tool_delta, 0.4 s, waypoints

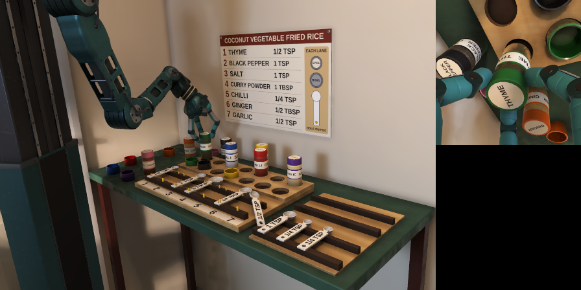R -76 362 1368, 14 98 16, -97 11 19, 36, tips 0 -27 152, 24 14 152, -22 12 152. Base. Camera 479, -2 28 96, 100 7 0

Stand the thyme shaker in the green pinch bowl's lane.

R502501505498503500485t500513495i480492491m516493493 B500500500
